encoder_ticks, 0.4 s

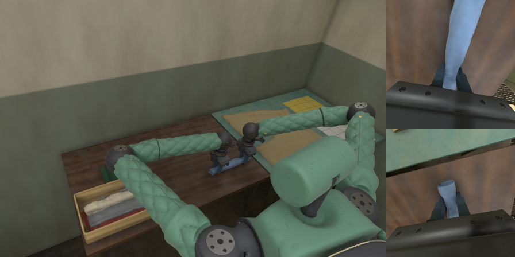R joints 105 50 -121 118 -91 68 -34, 673 -233 16, 0 0 -100, -99 -15 0, 25. L joints 85 25 -96 111 82 -84 6, 645 -58 17, 0 1 -100, -99 -15 0, 25. Torso joints 590. Camera -224 486 1073, 72 -32 -62, -35 -93 7
3242,2617,669,3386,1013,2820,1667,25,3014,2329,951,3314,2981,1090,2115,25,590

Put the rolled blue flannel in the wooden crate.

3253,2621,678,3393,1023,2833,1668,16,3023,2333,962,3321,2994,1079,2114,16,590
